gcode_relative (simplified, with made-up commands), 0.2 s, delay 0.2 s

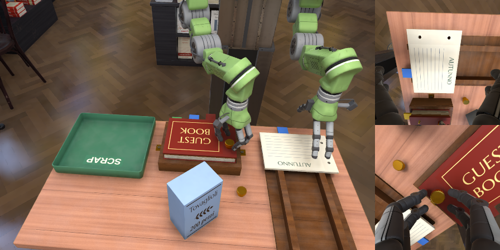R 461 -46 946, 0 0 -100, -64 -77 0, 40, tips 18 -28 147, 18 29 147, -18 28 147, -18 -28 146. L 436 205 978, 0 0 -100, 100 4 0, 126, tips 18 100 127, 18 -102 129, -18 -102 129, -18 102 129. Base. Camera 1090 -114 1609, -71 -9 -69, -12 99 0

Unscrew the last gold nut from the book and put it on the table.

T1 G91 G1 X2.5 Y0.9 Z0.0 A0.0 B0.0 C-24.0 S40.3
